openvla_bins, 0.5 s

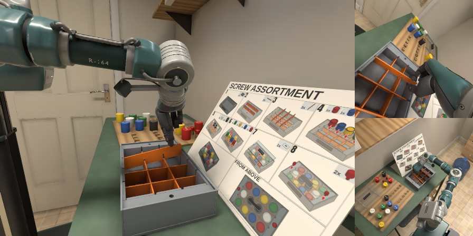R -23 61 474, 14 94 30, -29 -25 92, 4, tips 15 33 124, 16 60 126, 6 44 74, -10 40 66, -21 39 59. Base. Camera 1162, 3 -97 -25

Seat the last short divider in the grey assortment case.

156 127 133 130 128 115 9 128 128 128 128 128 128 128 128 128 128 128 128 128 128 128 128 128 128
